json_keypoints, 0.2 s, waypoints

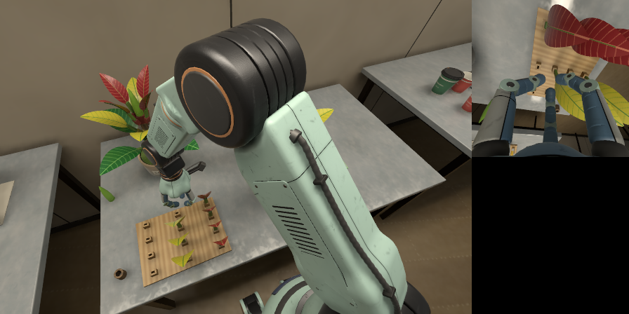R 400 241 161, -4 4 -100, -97 24 5, 20, tips 0 -18 146, 15 9 147, -15 9 147. Base. Head -20 53. Camera 41 184 811, 57 -21 -80, -34 -94 0
{"arm": {"points": [405.6, 236.4, 280.3, 419.6, 235.8, 159.5, 381.1, 245.4, 161.5], "thumb": [0.0, -17.9, 146.3], "index": [15.5, 9.2, 146.7], "middle": [-15.1, 9.2, 146.8]}, "base": [0.0, 0.0, 0.000], "head": [-0.352, 0.921]}

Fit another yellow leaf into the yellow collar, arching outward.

{"arm": {"points": [419.3, 271.9, 240.0, 422.9, 272.2, 118.4, 383.9, 272.5, 123.6], "thumb": [0.0, -18.0, 146.3], "index": [15.9, 9.4, 146.0], "middle": [-15.0, 9.2, 146.8]}, "base": [-0.1, 0.1, 0.000]}
